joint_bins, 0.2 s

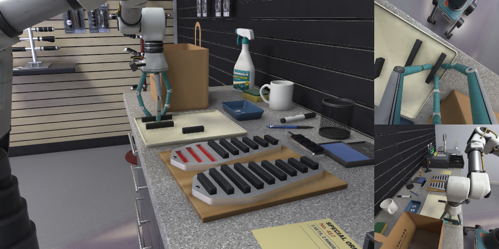R joints 118 6 -105 108 109 -72 -3, 470 134 19, 0 0 -100, -14 99 0, 31, tips 0 -22 199, 19 11 200, -19 11 200. Torso joints 288. Base. Camera 432 -833 323, 13 94 -33, 99 -14 -1

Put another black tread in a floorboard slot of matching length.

128 128 128 128 128 128 128 21 128 137 128 123 124 127 133 125 127 128 128 128 128
